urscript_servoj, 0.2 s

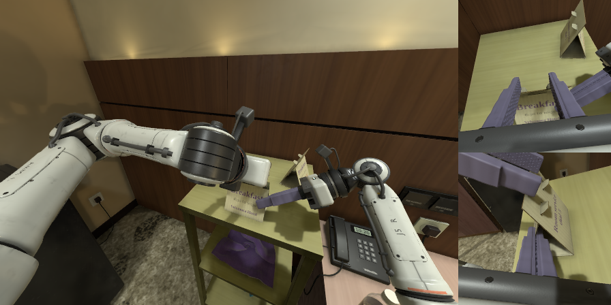R joints 52 -4 -21 72 -102 100 -31, 480 105 51, -27 83 -49, 91 6 -41, 0. L joints 101 43 -82 135 54 -98 -91, 493 153 133, 79 5 -61, 6 -100 0, 49. Torso joints 206. Base. Camera 151 41 383, 79 40 -47, 45 -89 0
servoj([0.9108, -0.0615, -0.3632, 1.2568, -1.7747, 1.7383, -0.5435]) # right
rq_move(255) # right
servoj([1.7643, 0.7539, -1.4364, 2.3493, 0.9407, -1.7114, -1.5802]) # left
rq_move(157) # left
set_torso([0.206])
set_base([0.000, 0.000, 0.0000])

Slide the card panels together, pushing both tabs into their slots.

servoj([0.9076, -0.0632, -0.3622, 1.2587, -1.7759, 1.7350, -0.5474]) # right
servoj([1.7595, 0.7527, -1.4427, 2.3800, 0.9303, -1.7301, -1.5566]) # left
set_base([0.000, 0.000, -0.0001])
